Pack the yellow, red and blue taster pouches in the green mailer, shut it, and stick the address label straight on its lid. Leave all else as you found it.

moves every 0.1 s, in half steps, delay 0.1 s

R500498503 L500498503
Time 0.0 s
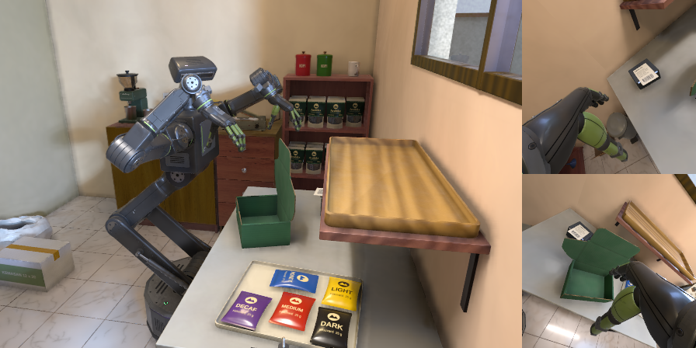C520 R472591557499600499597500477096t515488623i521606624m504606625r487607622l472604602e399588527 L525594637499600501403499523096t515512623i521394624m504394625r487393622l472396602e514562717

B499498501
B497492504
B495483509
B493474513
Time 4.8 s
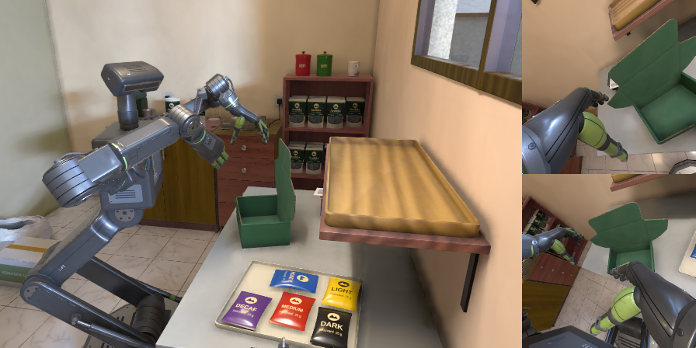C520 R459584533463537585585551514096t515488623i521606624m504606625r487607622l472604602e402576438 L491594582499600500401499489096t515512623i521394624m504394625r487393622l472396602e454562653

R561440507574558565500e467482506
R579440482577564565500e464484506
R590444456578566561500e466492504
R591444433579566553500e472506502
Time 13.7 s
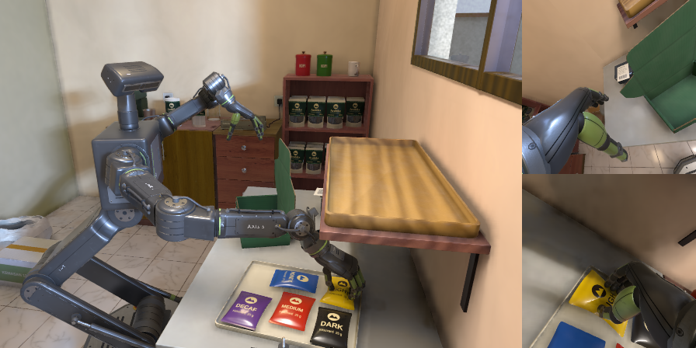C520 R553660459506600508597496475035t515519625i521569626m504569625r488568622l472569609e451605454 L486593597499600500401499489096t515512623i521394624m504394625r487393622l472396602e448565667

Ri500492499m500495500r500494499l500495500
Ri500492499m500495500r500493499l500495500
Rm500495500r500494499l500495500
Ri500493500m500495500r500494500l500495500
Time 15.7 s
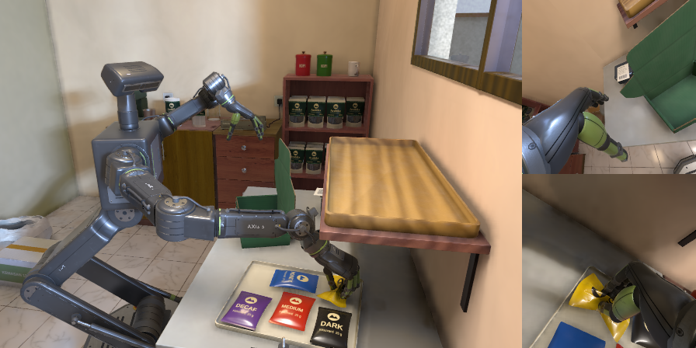C520 R553660459506599508597496475011t516525624i520551626m504551624r487548622l473549609e451605454 L486593597499600500401499489096t515512623i521394624m504394625r487393622l472396602e448565667

R496506501t501522494i500486494m501494498
R496492498t501522494r500498499
R496476498t501522494
R486454499t501523494m500494498
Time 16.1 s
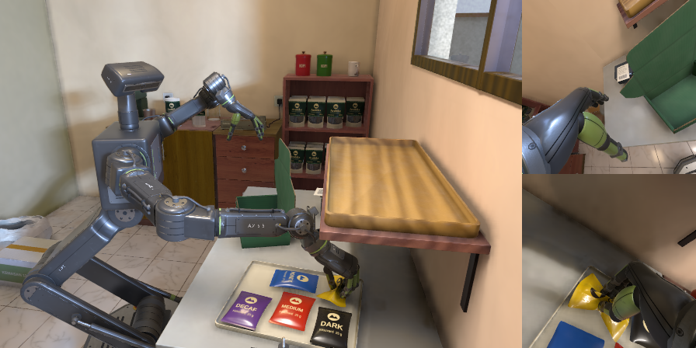C520 R553659458505600508597497475009t516526624i524549625m504550625r487548622l473549609e451605453 L487593597499600500401499489096t515512623i521394624m504394625r487393622l472396602e448565667

R467436500499500496500i496488495r501498499e469470472
R447436513499494496500m500493497e452472463
R432446535500486497500t502523494m501492497
R424456553500480500500t502523493
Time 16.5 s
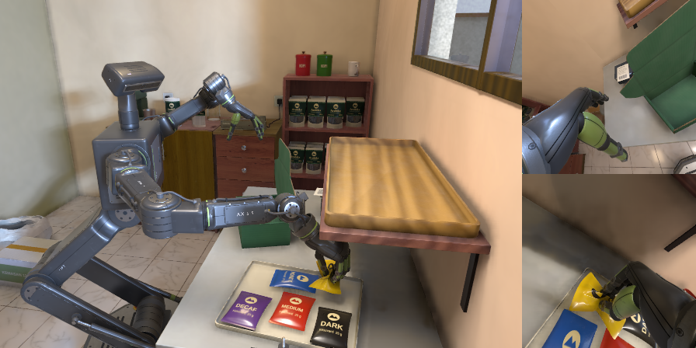C520 R545647460507599507597494478008t515527625i523549625m503550626r488546621l473549609e444600448 L486593597499600500401499489096t515512623i521394624m504394625r487393622l472396602e447565667

R421462565499480501500
R419466569497482500500t502524493m500491496
R418468570497486500500
R416470569497488500500
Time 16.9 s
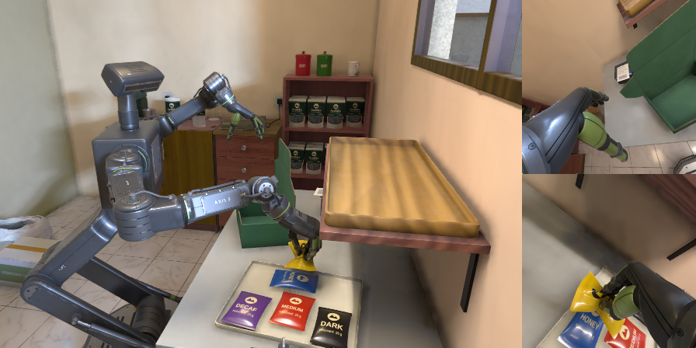C520 R529640473507600507599493491007t515528625i523549625m503550627r488546621l473549609e432598442 L487593597499600500401499489096t515512623i521394624m504394625r487393622l472396602e447565667

R416472569497490500500m502492496
R421474570497490500500
R426474576497490497500
R434478585497492497500
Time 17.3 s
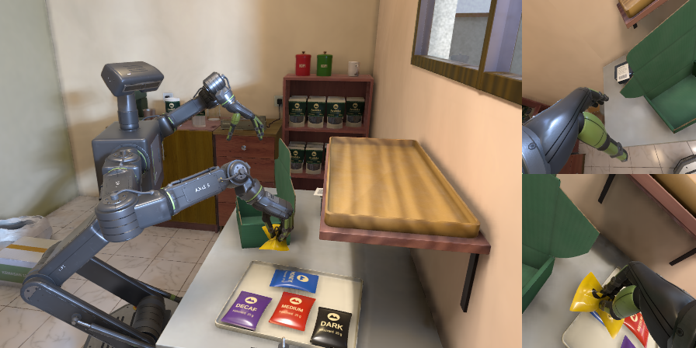C520 R512634488508600505600492498007t515528625i523549625m504550627r488546621l473549609e424597439 L487593597499600500401499489096t515512623i521394624m504394625r487393622l472396602e447565667

R448482594496492498500
R465488603497492500500e554496523
R479492607499492499500e574492533
R487496607497494497500e585492542
